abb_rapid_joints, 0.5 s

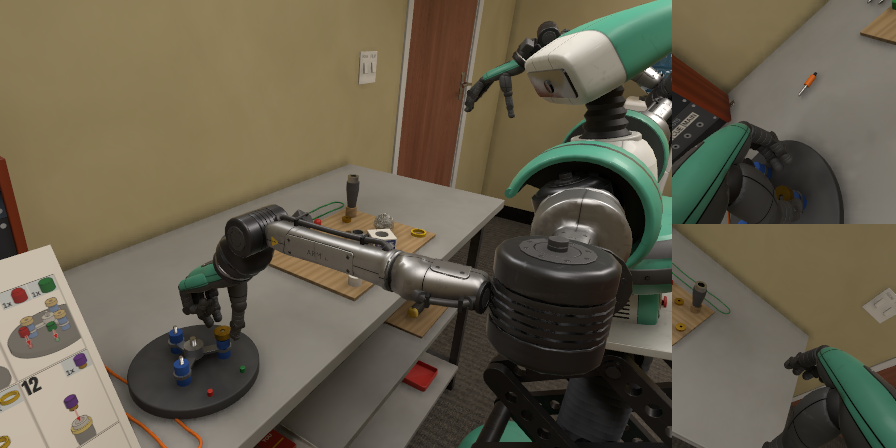R joints 62 118 -16 122 113 -73 21, 395 -377 300, 0 0 -100, 100 0 0, 96, tips 15 -12 123, 21 106 124, 4 106 125, -13 107 122, -28 104 102. L joints 79 101 -70 104 93 -48 1, 486 500 65, -1 -1 -100, -100 5 1, 37, tips 13 -18 125, 24 -71 126, 7 -70 125, -10 -40 66, -21 -39 59. Torso joints 160. Base. Camera 21 890 496, 51 -76 -40, -82 -57 4
T_ROB_R: MoveAbsJ [62.0,118.5,-16.0,121.6,112.9,-73.5,21.4], vmax, fine, tool0;
T_ROB_R: g_MoveTo 96.0;
T_ROB_R: Set_thumb [15.0,-12.0,123.1];
T_ROB_R: Set_index [21.1,105.6,124.2];
T_ROB_R: Set_middle [3.9,106.3,125.3];
T_ROB_R: Set_ring [-12.5,106.7,121.6];
T_ROB_R: Set_little [-28.2,104.3,102.2];
T_ROB_L: MoveAbsJ [78.7,101.0,-69.9,103.9,93.3,-48.0,0.9], vmax, fine, tool0;
T_ROB_L: g_MoveTo 37.5;
T_ROB_L: Set_thumb [13.2,-18.3,124.9];
T_ROB_L: Set_index [23.8,-71.1,125.8];
T_ROB_L: Set_middle [6.6,-70.3,125.2];
T_ROB_L: Set_ring [-9.7,-40.2,66.1];
T_ROB_L: Set_little [-21.5,-39.3,59.4];
Set_torso [159.9];
Set_base [0.0,0.0,0.0];

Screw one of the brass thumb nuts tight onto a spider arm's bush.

T_ROB_L: MoveAbsJ [79.2,102.5,-67.6,105.8,91.0,-50.6,6.4], vmax, fine, tool0;
T_ROB_L: g_MoveTo 31.6;
T_ROB_L: Set_thumb [12.0,-25.2,123.2];
T_ROB_L: Set_index [23.3,-72.7,125.8];
T_ROB_L: Set_middle [6.6,-71.9,125.2];
T_ROB_L: Set_ring [-9.7,-40.4,66.1];
T_ROB_L: Set_little [-21.0,-39.3,59.2];
Set_base [0.0,-0.1,0.0];
